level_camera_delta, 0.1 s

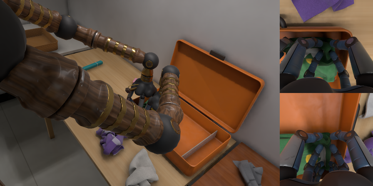R 148 783 778, -9 99 -7, -99 -8 12, 37, tips 0 -28 179, 28 0 179, 0 28 179, -28 0 179. L 65 782 882, -9 99 -8, -99 -8 11, 36, tips 0 28 179, 28 0 179, 0 -28 179, -28 0 179. Base. Camera 850, 5 61 79, 100 -8 0

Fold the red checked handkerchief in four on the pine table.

R500496500500500500501t500500499i501500500m500501500r499500500 L500496499500500500501t500501500i501500500m500499500r498500500 B500500500
